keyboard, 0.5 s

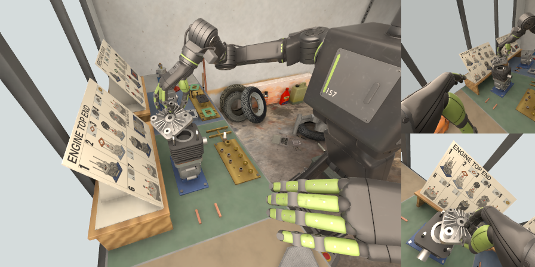R -91 324 516, 1 100 -1, -94 0 -34, 17, tips 16 31 123, 21 66 125, 4 60 125, -13 103 122, -28 106 101. L 163 265 144, -19 86 47, 96 27 -10, 96, tips 8 29 114, 22 -117 119, 4 -118 124, -14 -119 117, -38 -123 85. Base. Camera 623, -3 65 76, 100 4 0

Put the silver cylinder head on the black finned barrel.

R> d1 f2 w2 k4 j2 x17 thumb 0 8 -2 index 0 -5 -2 middle 1 -4 -1 ring 0 -1 0
